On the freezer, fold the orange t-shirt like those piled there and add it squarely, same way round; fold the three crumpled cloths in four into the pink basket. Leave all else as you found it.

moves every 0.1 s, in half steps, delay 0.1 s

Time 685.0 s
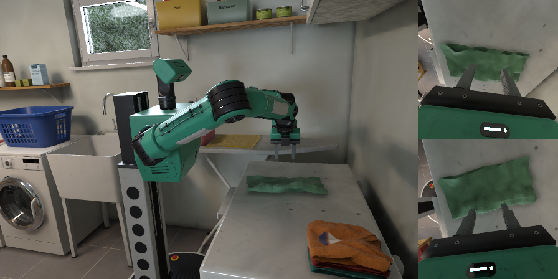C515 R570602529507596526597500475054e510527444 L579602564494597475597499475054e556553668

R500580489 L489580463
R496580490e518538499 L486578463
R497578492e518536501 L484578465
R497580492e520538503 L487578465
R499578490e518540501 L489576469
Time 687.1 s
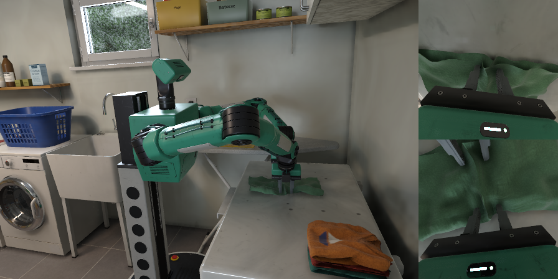C515 R571636525507596527597500475034e518543443 L575636550494596474597500476034e564567655

hold
R499508501500500500493 L496510501501500501492
hold
hold
hold
R499508499500500500492 L499510501500502500494
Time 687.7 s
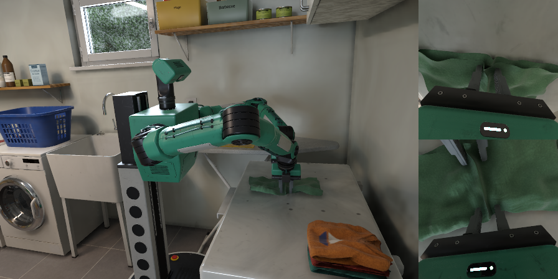C515 R571636525507596527597500475027e518543443 L575636550494597475597500476026e564566655

hold
hold
hold
R497508500499500499493 L497510503501500501492
hold
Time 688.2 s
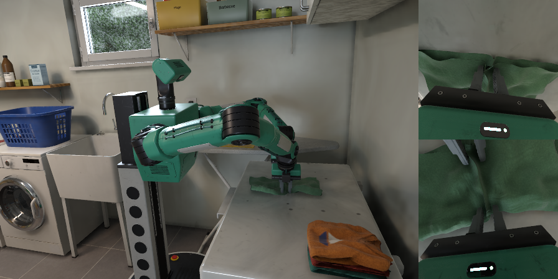C515 R571636525507596527597500475013e517543443 L575636550494596474597499475013e564567655

hold
hold
R499508499499500501496 L497510503501500501495
hold
hold
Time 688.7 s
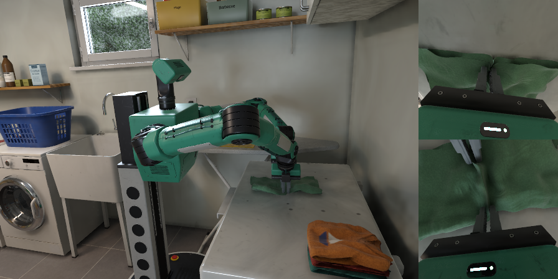C515 R571636525507596527597500475008e517542443 L575636550494596474597500475007e564567655

R499508499500500500497
L499510501501500501495
hold
hold
hold
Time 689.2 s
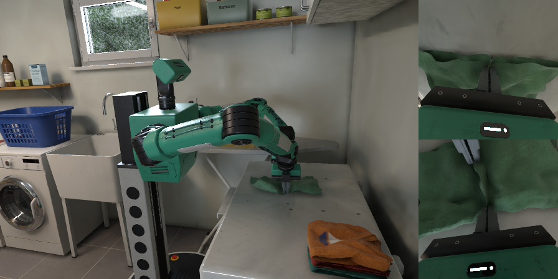C515 R571636525507596527597500475002e517542443 L575636550493596474597500475002e564567655

hold
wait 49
R497498500 L497500503
R497488500 L497492503
R497478500 L499482501
R496472501 L497474500
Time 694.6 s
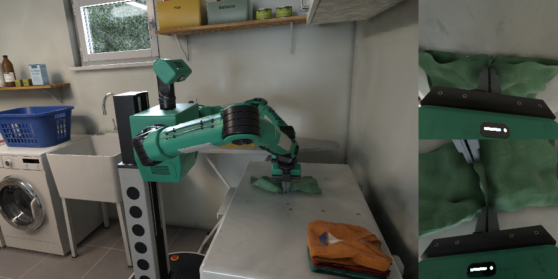C515 R571635525507596527597500475002e517542443 L575635550493597475597501475002e564567655

R496472501 L494474500
R497472500 L497474500
R497460500 L499460501
R496444501 L500444503e496468504
R493436504 L499436504
